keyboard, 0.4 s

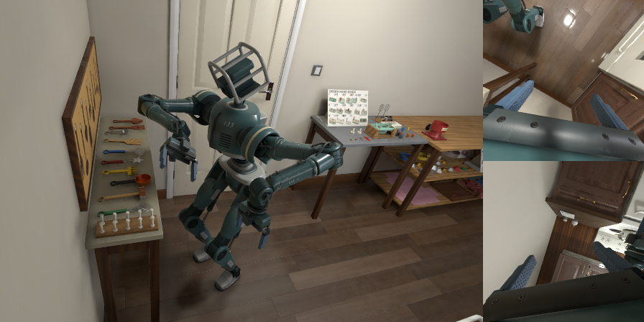R -122 594 801, 14 23 -96, 82 51 24, 110. L 152 778 727, 0 100 0, 65 0 -76, 110. Base. Camera 961, 8 54 84, 99 -15 0

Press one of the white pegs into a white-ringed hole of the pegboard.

R> d3 f50 w25 i22 e24 l29
